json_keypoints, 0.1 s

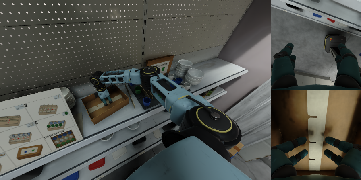R 576 -179 14, -1 0 -100, -100 7 1, 40, tips 19 -28 112, 19 28 112, -19 28 112, -19 -28 112. L 342 441 124, 0 0 -100, 0 -100 0, 112, tips 19 66 131, 19 -66 131, -19 -66 131, -19 66 131. Base. Head -42 43. Camera 115 -54 544, 54 -49 -69, -67 -74 0
{"right": {"points": [577.0, -178.5, 133.5, 606.0, -180.7, 13.3, 546.3, -176.5, 13.7], "thumb": [18.8, -28.1, 112.3], "index": [18.6, 28.0, 112.2], "middle": [-18.6, 28.0, 112.2], "ring": [-18.6, -28.0, 112.4]}, "left": {"points": [342.1, 441.3, 244.0, 341.9, 375.2, 124.1, 341.9, 506.9, 123.9], "thumb": [18.6, 66.1, 131.0], "index": [18.6, -66.1, 131.0], "middle": [-18.6, -66.1, 131.0], "ring": [-18.6, 66.1, 131.0]}, "base": [0.0, 0.0, 0.000], "head": [-0.733, 0.756]}

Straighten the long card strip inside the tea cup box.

{"right": {"points": [576.2, -178.5, 123.9, 605.0, -180.5, 3.7, 545.6, -176.5, 4.2], "thumb": [18.8, -28.1, 112.4], "index": [18.6, 27.7, 111.5], "middle": [-18.6, 28.6, 112.3], "ring": [-18.6, -28.3, 112.5]}, "left": {"points": [342.5, 441.4, 243.9, 342.1, 375.3, 124.0, 342.0, 507.0, 123.7]}, "base": [-0.1, 0.0, 0.000]}
